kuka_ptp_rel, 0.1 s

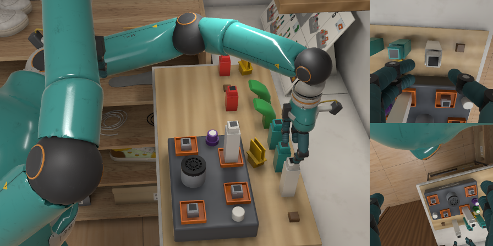R joints 153 37 -58 94 139 -106 18, 217 44 401, 0 0 -100, 0 100 0, 126, tips 0 -75 146, 12 74 147, -12 74 147. L joints 117 48 -76 57 -80 99 -42, 625 183 172, -1 0 -100, 21 -98 0, 44, tips 0 31 145, 12 -30 147, -12 -30 147. Torso joints 430. Base. Camera 495 -622 1030, -10 70 -71, 99 14 0

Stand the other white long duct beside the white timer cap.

R: PTP_REL {A1 -0.03, A2 0.05, A3 0.01, A4 0.04, A5 0.00, A6 0.00, A7 -0.02}
L: PTP_REL {A1 -0.26, A2 -0.40, A3 -0.10, A4 -0.51, A5 -0.17, A6 -0.32, A7 -0.22}
